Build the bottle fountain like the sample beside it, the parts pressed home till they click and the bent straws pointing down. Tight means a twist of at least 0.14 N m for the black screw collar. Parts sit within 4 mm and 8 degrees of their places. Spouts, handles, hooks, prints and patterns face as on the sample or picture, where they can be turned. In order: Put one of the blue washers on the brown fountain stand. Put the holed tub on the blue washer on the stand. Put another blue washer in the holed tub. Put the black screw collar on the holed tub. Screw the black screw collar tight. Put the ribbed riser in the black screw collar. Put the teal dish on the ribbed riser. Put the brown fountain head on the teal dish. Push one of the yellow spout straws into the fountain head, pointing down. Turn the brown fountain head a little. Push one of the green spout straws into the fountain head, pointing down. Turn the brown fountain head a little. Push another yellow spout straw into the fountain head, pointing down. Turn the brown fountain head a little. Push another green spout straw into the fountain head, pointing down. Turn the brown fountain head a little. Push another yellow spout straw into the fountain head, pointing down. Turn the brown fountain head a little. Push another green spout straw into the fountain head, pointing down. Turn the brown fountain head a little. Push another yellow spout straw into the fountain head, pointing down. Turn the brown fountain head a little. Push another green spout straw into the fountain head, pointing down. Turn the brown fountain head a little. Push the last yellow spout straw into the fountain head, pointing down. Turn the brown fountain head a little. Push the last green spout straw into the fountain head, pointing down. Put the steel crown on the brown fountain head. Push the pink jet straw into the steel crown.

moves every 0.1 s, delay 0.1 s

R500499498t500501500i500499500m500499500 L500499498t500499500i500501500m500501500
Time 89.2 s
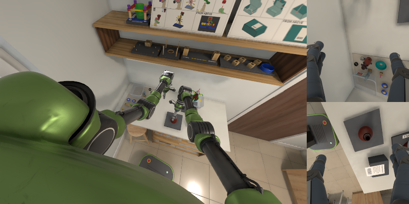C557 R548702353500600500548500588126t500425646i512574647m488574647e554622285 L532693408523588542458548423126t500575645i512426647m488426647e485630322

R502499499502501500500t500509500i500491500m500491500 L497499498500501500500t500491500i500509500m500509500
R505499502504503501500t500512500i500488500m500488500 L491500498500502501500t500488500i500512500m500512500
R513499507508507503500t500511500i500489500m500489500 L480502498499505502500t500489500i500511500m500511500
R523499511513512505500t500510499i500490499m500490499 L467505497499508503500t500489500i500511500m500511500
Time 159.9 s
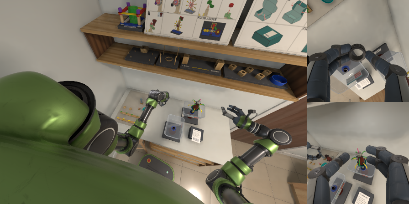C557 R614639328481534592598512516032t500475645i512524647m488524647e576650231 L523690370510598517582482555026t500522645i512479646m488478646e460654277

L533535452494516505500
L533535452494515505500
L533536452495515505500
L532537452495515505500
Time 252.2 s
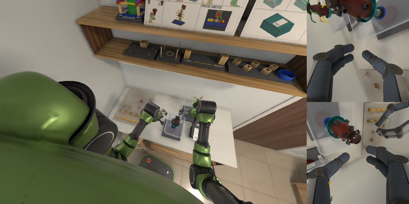C557 R552670333448579532419443511033t500475645i512524647m488524647e556652239 L517684339556571543446571454015t500517645i512484647m488485647e446654255

R484499498496474474500 L477517504487465491500
R485500498495474473500 L477518504487465491500
R487500498494475473500 L477518504487465491500
R489501498493475473500 L477518504487465491500
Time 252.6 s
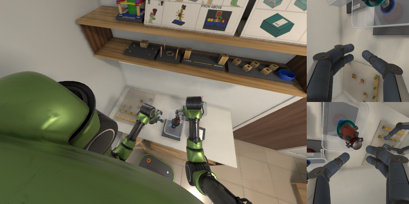C557 R548671333467593515406469487033t500475645i512524647m488524647e552650244 L509690341544573553477566428015t500517645i512484647m488485647e445653251

R491502498493477475500 L478518504487465492500
R493503499494480478500 L478518504486465492500
R496503499495485483500 L479518504486465492500
R498502499497490488500 L479518504486465492500
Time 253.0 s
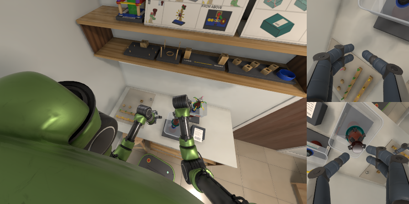C557 R546672332492600503407493464033t500475645i512524647m488524647e547649246 L501696342530578556514554417015t500517645i512484647m488485647e446653248

R499501499498495493500 L479518504487465492500
L479518503487465492500
L479518503487465492500
L479518503487465492500
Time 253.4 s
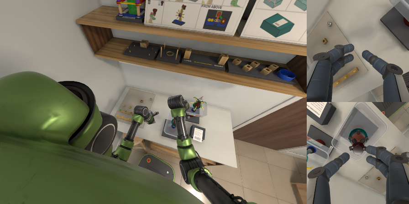C557 R545672332500600500409500458033t500475645i512524647m488524647e545649247 L494702344515584552551539423015t500517645i512484647m488485647e448653247

L479517504487465492500
L478517504487465492500
L478517504487465492500
L478517503487465492500
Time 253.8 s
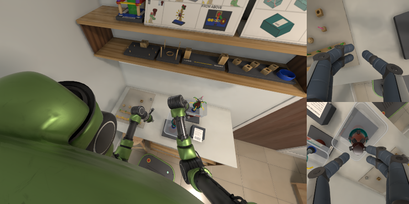C557 R545672332500600500409500458033t500475645i512524647m488524647e545649247 L487709345504590543580522445015t500517645i512484647m488485647e450653247

L479516503487464492500
L479516502488464491500
L479516502488465491500
L479515502488465491500
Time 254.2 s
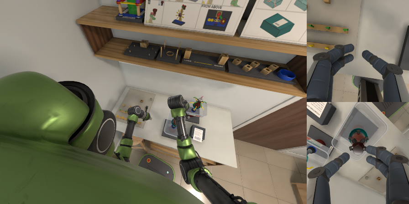C557 R545672332500600500409500458033t500475645i512524647m488524647e545649247 L480714346499596529597508479015t500517645i512484647m488485647e452653248

L479515502488465491500
L479515502488465491500
L480515501489465491500
L481515500489464491500
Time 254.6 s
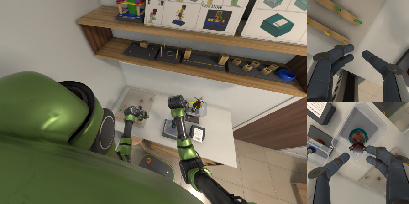C557 R545672332500600500409500458033t500475645i512524647m488524647e545649247 L473720347500599515598497518015t500517645i512484647m488485647e455654250

L481514500490464491500
L482514499490464490500
L483514499490465489500
L485515499490465489500
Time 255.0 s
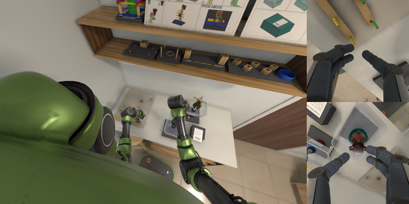C557 R545672332500600500409500458033t500475645i512524647m488524647e545649247 L467725347507600504582492556015t500517645i512484647m488485647e456654250

L487514499491465489500
L489514499492465489500
L492514499492466488500
L495514499493467488500
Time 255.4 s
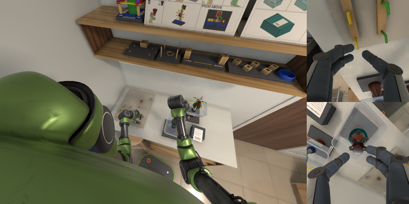C557 R545672332500600500409500458033t500475645i512524647m488524647e545649247 L463730347520598499553490584015t500517645i512484647m488485647e458654251

L498514499494472490500
L501514499496478492500
L502512499498486495500
L503509498
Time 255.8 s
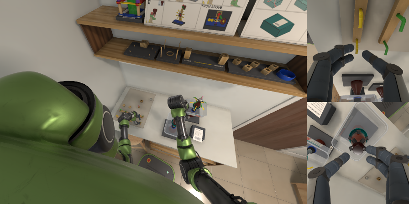C557 R545672332500600500409500458033t500475645i512524647m488524647e545649247 L462734347532595500524492597015t500517645i512484647m488485647e459654251

L502505499
hold
hold
hold
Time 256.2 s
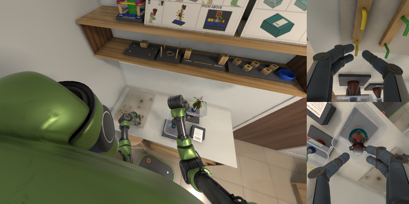C557 R545672332500600500409500458033t500475645i512524647m488524647e545649247 L463736347533594501520492598015t500517645i512484647m488485647e459654251

hold
hold
L501499498
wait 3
L503502498500502500500
L505505497500504500500
L505507497500504500500
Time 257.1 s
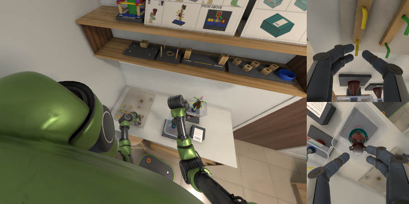C557 R545672332500600500409500458033t500475645i512524647m488524647e545649247 L464737347533594501521492597015t500517645i512484647m488485647e459654250

L504506498
L502504498
hold
hold
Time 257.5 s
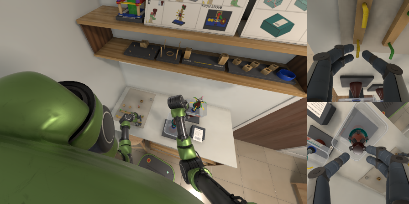C557 R545672332500600500409500458033t500475645i512524647m488524647e545649247 L465739346533594499524492597015t500517645i512484647m488485647e458654251

Lt500496500i500504500m500504500
Lt500495500i500505500m500505500
Lt500495500i500505500m500505500
Lt500495500i500505500m500505500
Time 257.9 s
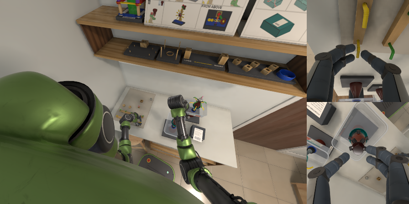C557 R545672332500600500409500458033t500475645i512524647m488524647e545649247 L465739346533594500524492597009t500514646i512487647m488488647e458654251

Lt500495500i500505500m500505500
Lt500495500i500505500m500505500
Lt500499499i500501499m500501499
Lt500496497i500503498m500503498
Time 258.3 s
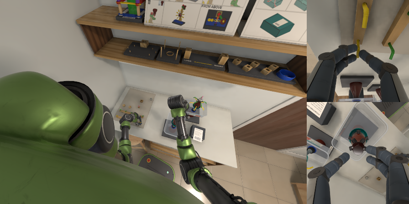C557 R545672332500600500409500458033t500475645i512524647m488524647e545649247 L465739346533594500524492597002t500510646i512491647m488491648e458654251

Lt500492496i500505497m500506497
Lt500491496i500507497m500507497
hold
hold
hold
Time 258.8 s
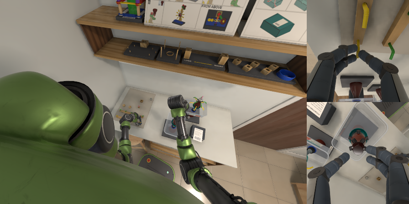C557 R545672332500600500409500458033t500475645i512524647m488524647e545649247 L465739346533594499524492597001t500509645i512491646m488491647e458654251

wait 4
Lt500496499i500504499m500504499
Lt500499500i500501500m500501500
Lt500501500i500499500m500499500
Lt500502500i500497500m500497500
Lt500504499i500496499m500496499
Lt500505500i500495500m500494500
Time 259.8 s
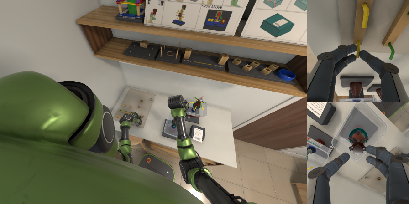C557 R545672332500600500409500458033t500475645i512524647m488524647e545649247 L465739346533594500524492597004t500511645i512490647m488490647e458654251

Lt500505500
hold
Li500498500
hold
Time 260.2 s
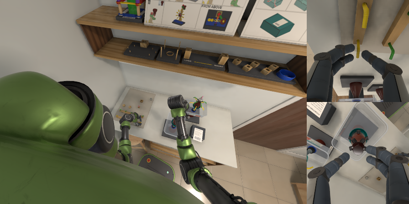C557 R545672332500600500409500458033t500475645i512524647m488524647e545649247 L465739346533594500524492597015t500517645i512485647m488484647e458654251

L500498499
L499495499
L498493499
L497492499
L498492499
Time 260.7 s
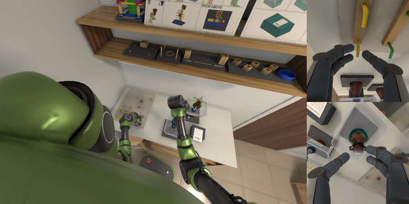C557 R545672332500600500409500458033t500475645i512524647m488524647e545649247 L464738346533594500524492597016t500517645i512484646m488484647e458654251

hold
hold
hold
hold
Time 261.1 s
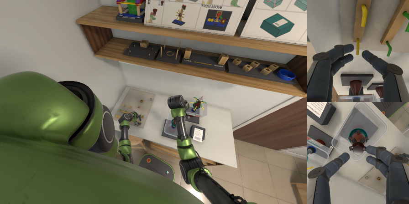C557 R545672332500600500409500458033t500475645i512524647m488524647e545649247 L464736346533594500524492597016t500517645i512484646m488484647e459654251

L501501499501500501500
L501503499501500502500
L502505499
L502505499
L502505499
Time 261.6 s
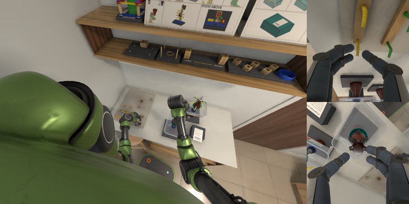C557 R545672332500600500409500458033t500475645i512524647m488524647e545649247 L464737346531595500524492597016t500517645i512484646m488484647e458654250

L502504499
L502503499
hold
hold
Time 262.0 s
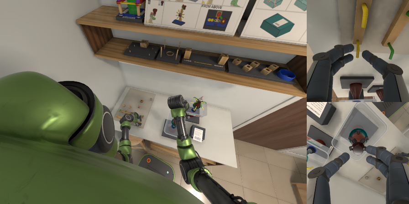C557 R545672332500600500409500458033t500475645i512524647m488524647e545649247 L465739346531595500524492597016t500517645i512484646m488484647e458654251

Lt500496500i500504500m500505500
Li500505500m500506500
Lt500496500
Lt500496500i500505500m500506499
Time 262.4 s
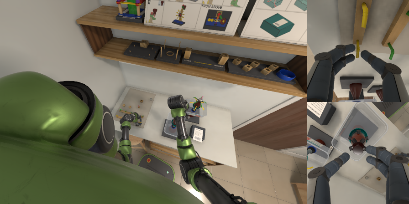C557 R545672332500600500409500458033t500475645i512524647m488524647e545649247 L465739346531595500524492597009t500514645i512487647m488488647e458654251

Lt500496500i500505500m500506500
Lt500496500i500505500m500505500
Lt500501500i500502500m500501500
Lt500497499i500502499m500502499
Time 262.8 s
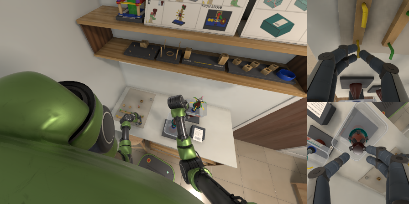C557 R545672332500600500409500458033t500475645i512524647m488524647e545649247 L465739346531595500524492597003t500511646i512491647m488492647e458654251

Lt500493497i500504498m500504498
Lt500490496i500506497m500506497
hold
Li500507498m500507497
